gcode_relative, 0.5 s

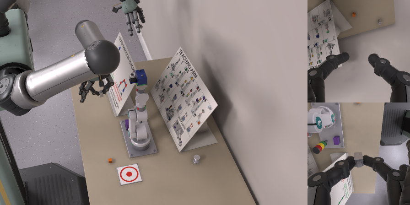R 369 -71 329, 1 0 -100, -100 -2 -1, 6, tips 0 -13 143, 23 80 145, 0 11 146, -23 77 145. L 659 369 324, 46 -27 -85, 50 87 0, 30, tips 0 25 145, 23 -101 131, 0 -23 146, -23 -102 129. Base. Camera 214 -1231 1432, 22 67 -71, 96 -29 3

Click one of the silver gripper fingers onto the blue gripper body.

T1 G91 G1 X74.0 Y-21.2 Z113.2 A-0.4 B-0.6 C-0.1 S0.0
T1 M100 (index) 0.0 -4.1 1.9
T2 G91 G1 X0.0 Y0.0 Z0.0 A0.0 B0.0 C0.0 S30.7
